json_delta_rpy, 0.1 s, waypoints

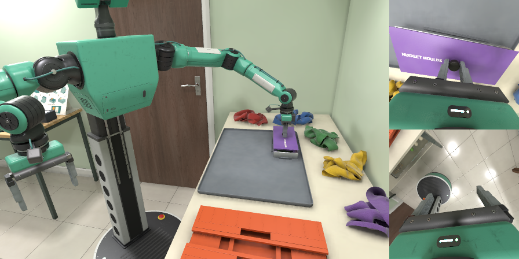R 382 -409 281, 0 0 -100, 0 -100 0, 110. L 515 668 72, 1 -1 -100, -46 89 -1, 27. Base. Camera 1008 -503 640, -65 65 -39, 73 69 -7

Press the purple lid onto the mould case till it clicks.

{"right": {"position": {"x": 0.0, "y": -0.7, "z": -0.2}, "rotation": {"roll": 0.0, "pitch": -0.1, "yaw": 0.0}}, "left": {"position": {"x": -0.4, "y": -0.7, "z": -8.9}, "rotation": {"roll": 0.1, "pitch": -0.3, "yaw": 0.3}, "grip": 0.00}, "base": {"forward": -0.1, "left": -0.2, "turn_left": -0.1}}
